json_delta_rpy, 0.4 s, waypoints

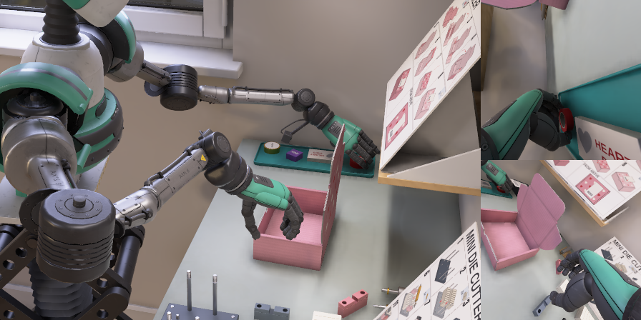R 421 -150 974, 9 3 -100, 96 26 9, 40, tips 14 19 124, 21 74 125, 4 75 125, -13 75 122, -27 77 109. L 676 414 820, 59 31 -74, -49 87 -2, 40, tips 15 -20 124, 20 -79 125, 4 -71 125, -12 -71 122, -28 -90 109. Base. Camera 369 -1211 1704, 0 88 -48, 100 2 2

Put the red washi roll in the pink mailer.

{"right": {"position": {"x": 0.6, "y": 0.5, "z": -0.1}, "thumb": {"thumb_x": 0.1, "thumb_y": 0.0, "thumb_z": 0.0}, "index": {"index_x": 0.5, "index_y": 0.1, "index_z": 0.1}, "little": {"little_x": 0.0, "little_y": -0.2, "little_z": -0.2}}, "left": {"position": {"x": -0.7, "y": 1.8, "z": -3.6}, "rotation": {"roll": 0.4, "pitch": 0.5, "yaw": 0.0}, "grip": 0.40, "thumb": {"thumb_x": 0.0, "thumb_y": 1.0, "thumb_z": 0.0}, "index": {"index_x": 1.0, "index_y": 4.7, "index_z": 0.0}, "middle": {"middle_x": 0.0, "middle_y": -1.0, "middle_z": 0.0}, "ring": {"ring_x": -0.4, "ring_y": 9.5, "ring_z": 0.0}, "little": {"little_x": 0.0, "little_y": -0.6, "little_z": -0.1}}, "base": {"forward": -0.1, "left": 0.0, "turn_left": 0.0}}
